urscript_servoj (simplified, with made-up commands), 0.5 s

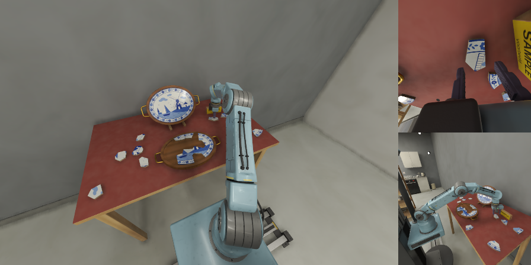R joints 29 56 16 61 -36 77 -98, 674 -251 51, 0 0 -100, 89 -46 0, 50. Torso joints 474. Base. Camera 15 152 626, 66 -29 -69, -40 -92 0
servoj([0.5139, 0.9702, 0.2772, 1.0613, -0.6266, 1.3427, -1.7158])
rq_move(77)
set_torso([0.474])
set_base([0.000, 0.000, 0.0000])

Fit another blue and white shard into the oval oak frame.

servoj([0.5147, 1.0043, 0.2751, 1.0876, -0.6129, 1.2693, -1.6795])
